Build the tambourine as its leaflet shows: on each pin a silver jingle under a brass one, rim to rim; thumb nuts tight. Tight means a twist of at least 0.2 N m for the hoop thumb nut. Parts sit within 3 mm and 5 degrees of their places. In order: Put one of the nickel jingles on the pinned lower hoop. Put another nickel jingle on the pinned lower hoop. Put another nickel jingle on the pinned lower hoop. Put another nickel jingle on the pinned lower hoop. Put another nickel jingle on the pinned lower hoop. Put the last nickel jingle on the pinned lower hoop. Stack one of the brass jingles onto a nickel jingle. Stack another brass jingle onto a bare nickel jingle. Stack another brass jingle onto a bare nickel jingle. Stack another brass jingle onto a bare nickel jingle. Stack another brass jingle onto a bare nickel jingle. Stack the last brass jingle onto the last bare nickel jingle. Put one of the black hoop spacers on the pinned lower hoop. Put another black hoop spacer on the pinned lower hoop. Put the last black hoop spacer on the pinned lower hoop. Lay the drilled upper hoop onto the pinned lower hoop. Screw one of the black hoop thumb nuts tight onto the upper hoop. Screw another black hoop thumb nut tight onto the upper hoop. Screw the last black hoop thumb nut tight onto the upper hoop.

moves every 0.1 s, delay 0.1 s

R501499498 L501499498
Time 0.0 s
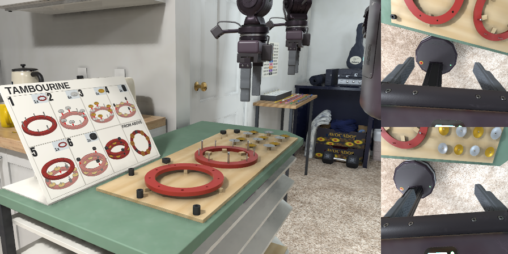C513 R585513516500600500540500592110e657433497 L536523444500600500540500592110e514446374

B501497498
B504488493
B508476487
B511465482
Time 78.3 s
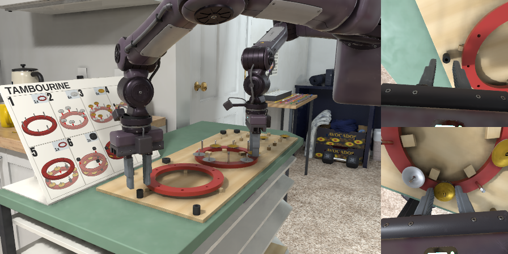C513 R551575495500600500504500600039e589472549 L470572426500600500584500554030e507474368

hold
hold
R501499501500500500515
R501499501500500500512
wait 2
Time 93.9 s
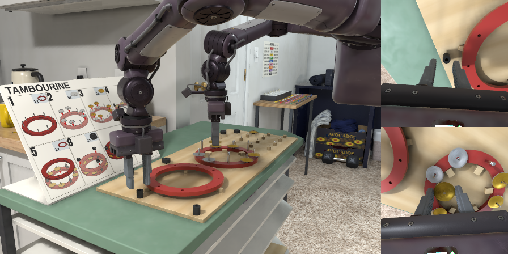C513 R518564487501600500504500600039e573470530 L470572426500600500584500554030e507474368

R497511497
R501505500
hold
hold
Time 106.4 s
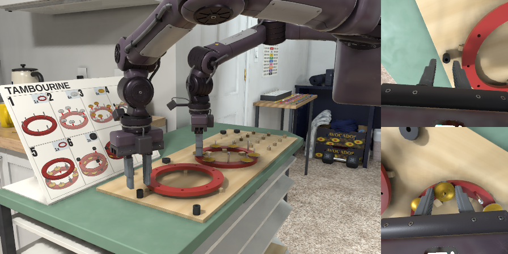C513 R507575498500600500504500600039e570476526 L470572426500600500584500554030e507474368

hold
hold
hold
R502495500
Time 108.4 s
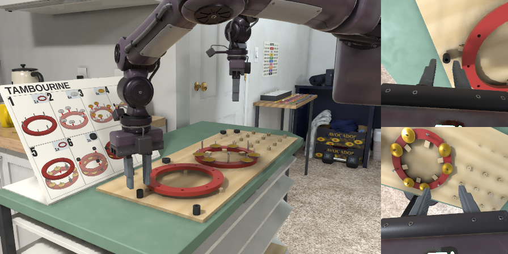C513 R541535520499600500514500599051e604445550 L470572426500600500584500554030e507474368

R546501531500504499500e544505518
R545501531500504500500
R545500530500503500500
R545500530501503499500e547509508
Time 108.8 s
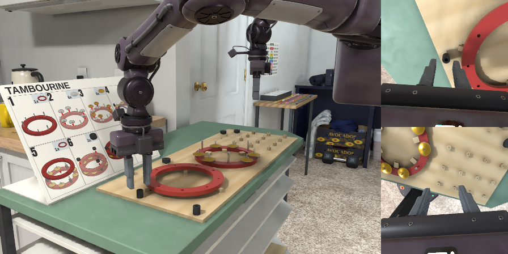C513 R561535534499600500519501598051e626448559 L470572426500600500584500554030e507474368

R544501530501504499500e546507503
R536500524500503500500e540511502
R526500516500502500500e526511501
R515500510
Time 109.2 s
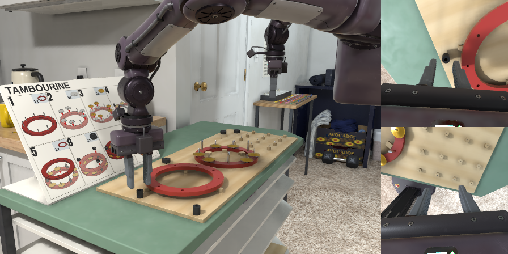C513 R578535545499600500523501597051e648453561 L470571426500600500584500554030e507474368

R506500504
hold
hold
hold
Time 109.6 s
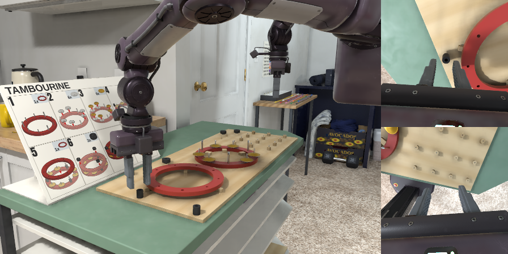C513 R580536547500600500524500597051e652455561 L470572426500600500584500554030e507474369

hold
L501499500500503500500
L501499500500506500500
L501500500500510500500
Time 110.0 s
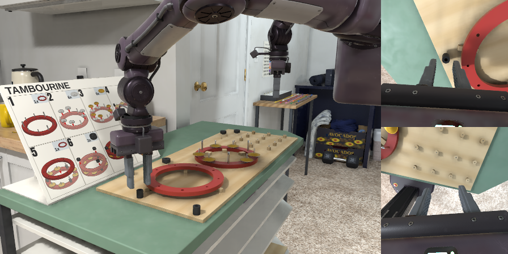C513 R580536547500600500524500597051e652455561 L470572426500600500586500551030e507474369

L501500500500515500500
L501499500500517500500
L501499500500517500500
L501500500500517500500
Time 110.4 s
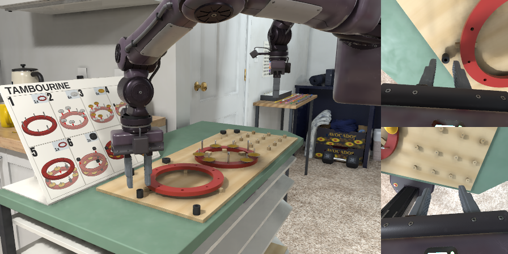C513 R580536547500600500524500597051e652455561 L470572426500600500595500531030e507473369

L501500500501518500500
L501500500501518500500
L501500500500518501500
L501500500500517501500e498495507
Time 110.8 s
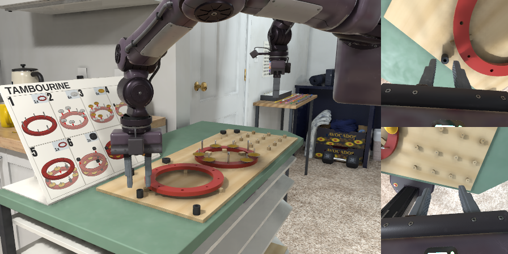C513 R580536547500600500524500597051e652455561 L470572427500600501600500504030e507473369

L501500500500516500500
L501503500500513500500
L501508501500510500500
L501513500
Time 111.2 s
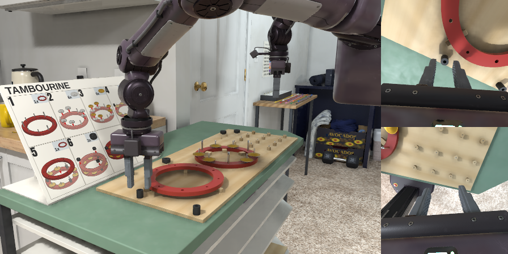C513 R580536547500600500524500597051e652455561 L470573427500600500598500481030e506471370

L501514500
L501509500
hold
hold
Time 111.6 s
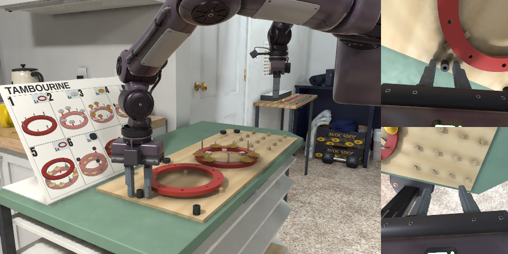C513 R580536547500600500524500597051e652455561 L470578427500600500598500479030e506473372

L502499499500500500479
hold
hold
hold
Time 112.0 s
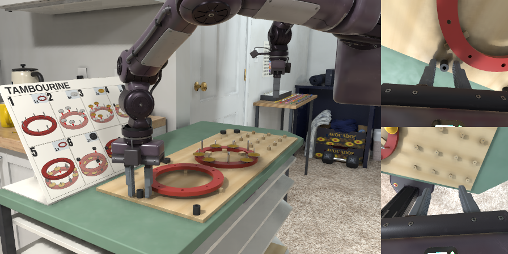C513 R580536547500600500524500597051e652455561 L470578427500600500598500479026e506474372

hold
hold
L501498499
L501491499
L501481500
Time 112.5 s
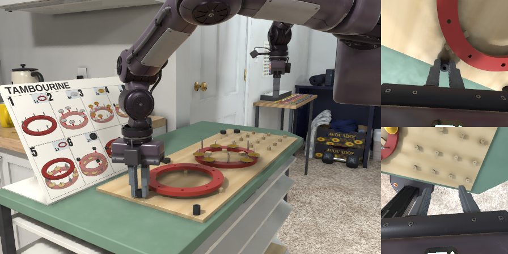C513 R580536547500600500524500597051e652455561 L470578427500600500598500479015e506473372

L504467504
L510460510500498500500
L522472522500495500500e499488507
L533490534500492500500
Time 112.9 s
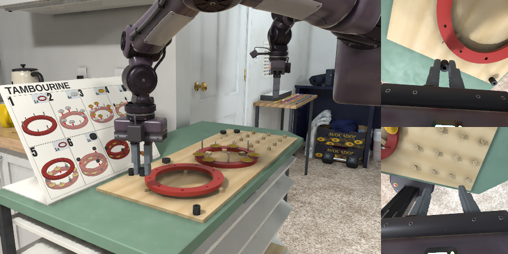C513 R580536546500600500524500597051e652455561 L473564430500600501598500481015e507469369

L538499539499491500500
L538500540500490499500
L538500540501490500500e492500531
L538500539500491500500e493498535
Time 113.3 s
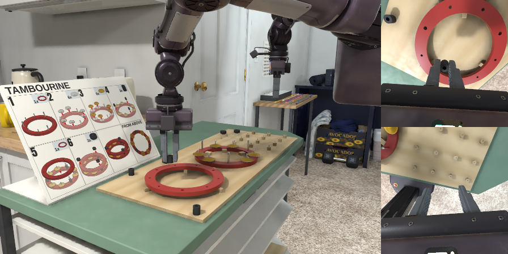C513 R580536547500600500524500597051e652455561 L489563448500600500600500495015e504468378

L539500538500491500500
L538500539501491499500
L537500539501490499500e498499541
L537500538500490500500e502491547
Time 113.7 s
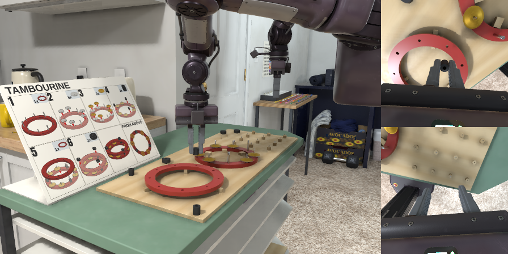C513 R580536547500600500524500597051e652456561 L506564465500600500600500509015e502469393

L537500539500491500500e504496546
L538500538500491500500e506503544
L538500538501490500500e511500546
L537500538501490500500e515495546
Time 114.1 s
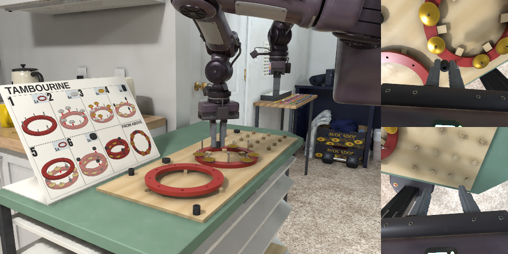C513 R580536547500600500524500597051e652455561 L523564482500600500597500524015e504467414

L537500538500491500500e518502547
L537499538500491500500e520508545
L537500538501491500500e521508540
L534500535501491500500e524507538
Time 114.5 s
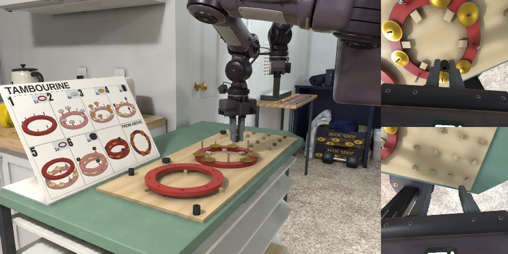C513 R581536547500600500524500597051e652455561 L539564500500600500593500538015e512468434

L526499526501494500500
L517499516501496500500
L508499507
hold
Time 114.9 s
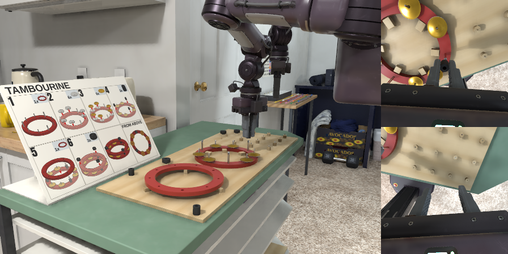C513 R581536547500600500524500597051e652455561 L550564511500600500589500546015e520470446

hold
hold
L501503499
L501506499
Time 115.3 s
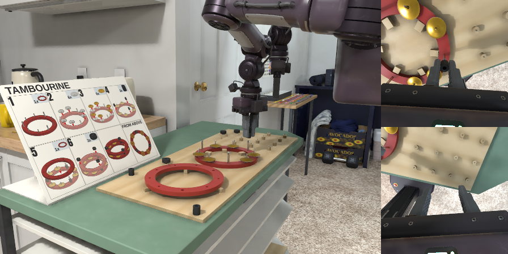C513 R580536547500600500524500597051e652455561 L549564511500600501589500546015e521470447

L500505498
L499504498
L500504498
L500503499
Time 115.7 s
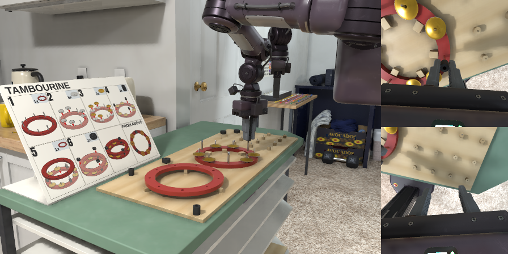C513 R581536547500600500524500597051e652455561 L549567511500600501589500546015e521471447

L500501499
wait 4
L500499498
hold
L500500498
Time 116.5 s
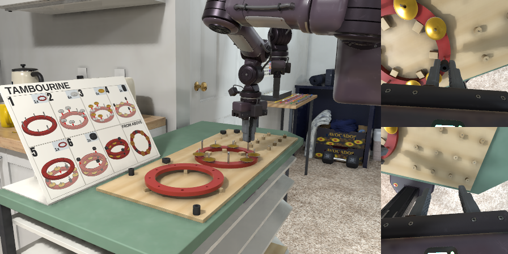C513 R580536547500600500524500597051e652455561 L549568511500600501589500546015e521472447

hold
hold
L500506498
L500513498
L500517498
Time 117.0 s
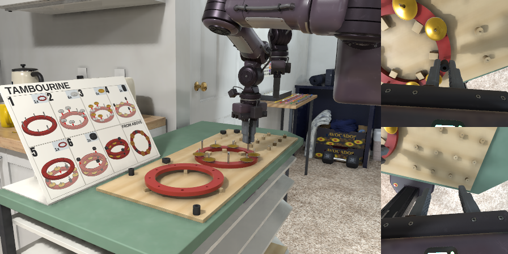C513 R581536547500600500524500597051e652455561 L549570510500600501589500546015e521473447

L501516499
L500509499
hold
hold
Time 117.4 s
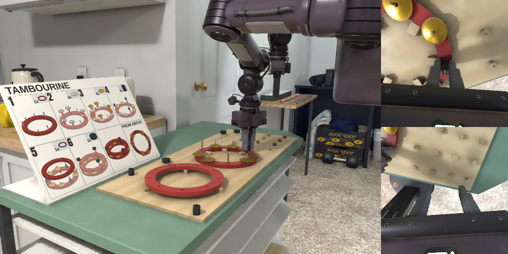C513 R580536547500600500524500597051e652455561 L549575511500600501589500546015e521477448

L501499498500500500514
hold
hold
hold
hold
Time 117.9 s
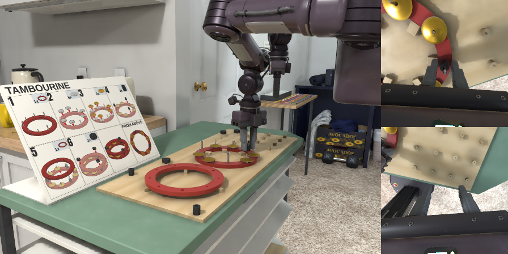C513 R580536547500600500524500597051e652455561 L549575510500600500589500546029e521477448

hold
L500498499
L500491499
L500483497e500489499
L497473491e495482492
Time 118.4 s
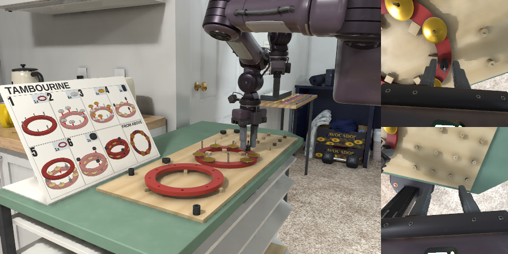C513 R580536547500600500524500597051e652455561 L549573510500600500589500546029e521476448

L493468482
L487478468
L481492456
L479500452e477495459
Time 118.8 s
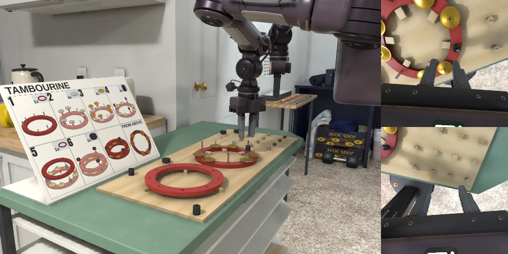C513 R581536547499600500524500597051e652455561 L545563500500600501589500546029e515469440

L480501452
L481499452
L480499452
L480500452
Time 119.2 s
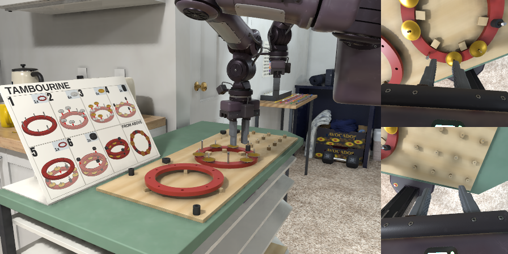C513 R580536547500600500524500597051e652455561 L535563480500600501589500546029e506467420

L480500452e494497453
L479500452e497497449
L480500452e501499448
L480500452e505501448
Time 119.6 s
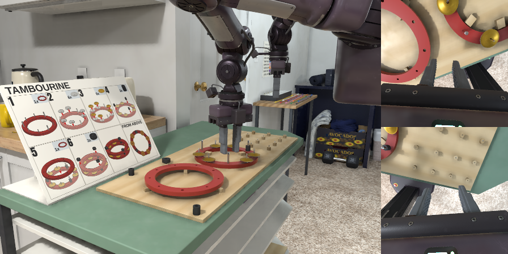C513 R580536547500600500524500597051e652455561 L526563459500600501589500546029e502466397

L480499452e509503446
L480500452e514504448
L480500452
L480499452
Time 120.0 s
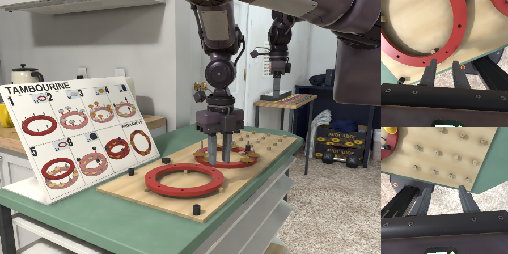C513 R580536547500600500524500597051e652455561 L516563438500600501589500546029e506467373

L480499452
L480500453
L480502454
L483509460
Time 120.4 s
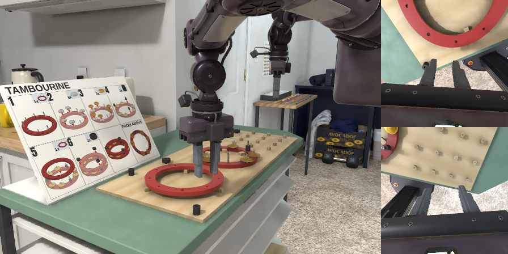C513 R580536547500600500524500597051e652456561 L507563418500600501589499546029e518473350

L488516470
L494518483
L498516494
L500510499
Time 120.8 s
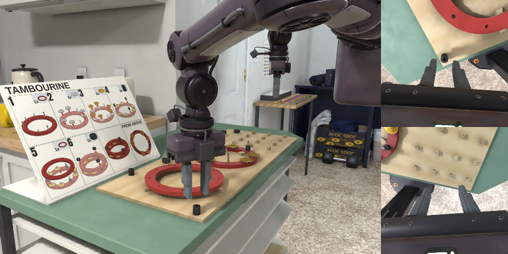C513 R580536546500600500524500597051e652455561 L502570406500600501589499546029e527479341

hold
hold
hold
hold
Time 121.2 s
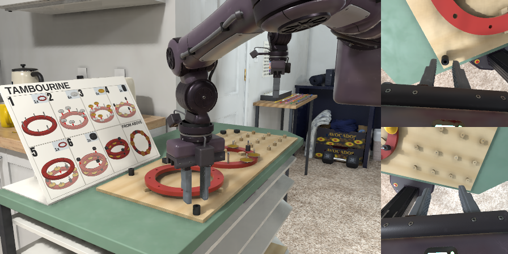C513 R580536547500600500524500597051e652455561 L502572406500600501589500546029e526479341

hold
L501499501
L502499502
hold
hold
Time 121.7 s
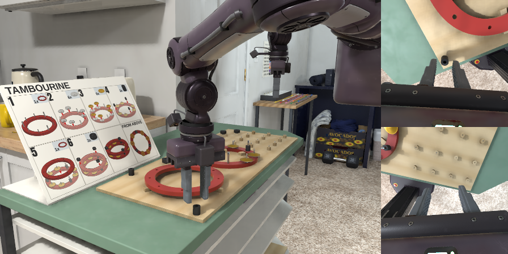C513 R580536547500600500524500597051e652455561 L502572407500600501589500546029e526479341

hold
L501506499
L501513498
L501515498
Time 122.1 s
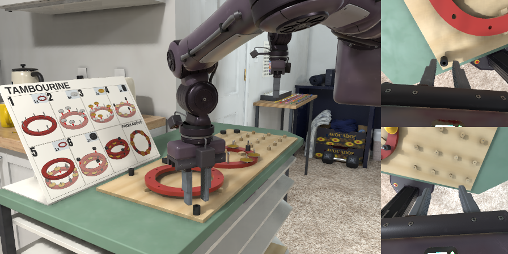C513 R580536547500600500524500597051e652455561 L502574407500600501589500546029e526479341

L501513498
L501508499
hold
hold
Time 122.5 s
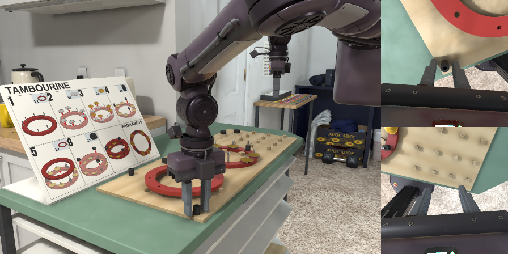C513 R580536547500600500524500597051e652455561 L502578406500600501589500546029e525479342

L501499500500500500480
hold
hold
hold
hold
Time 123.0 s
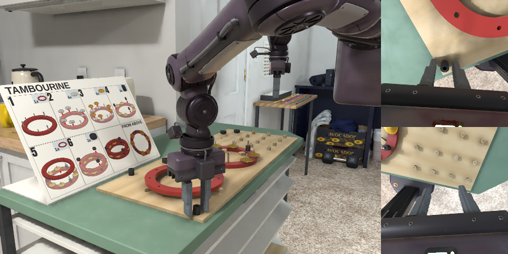C513 R580536547500600500524500597051e652455561 L502578406500600501589500546026e524479342

hold
L501498499
L501491499
L501481501
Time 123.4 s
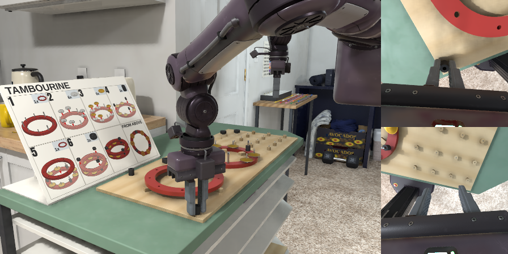C513 R580536547500600500524500597051e652455561 L502578406500600500589500546015e525479342

L503468505
L506461511
L510473526
L515490542
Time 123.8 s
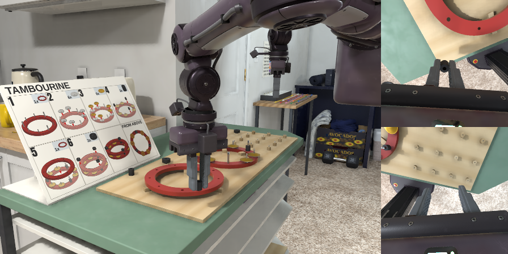C513 R580535546500600500524500597051e652455561 L504564410500600501589500546015e526478341

L518499550e462482548
L519500551e466483552
L519500550
L519500549
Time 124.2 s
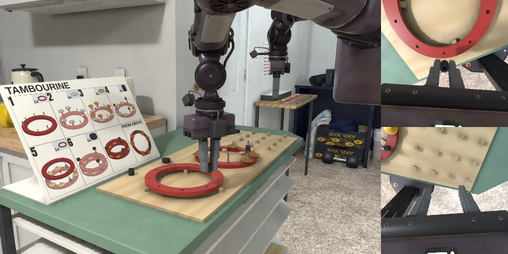C513 R580536547500600500524500597051e652455561 L511564432500600500589500546015e511471360

R502498498500500500500 L519500549
R501499499 L519500549
L518500550e490498557
L518501549e496495559
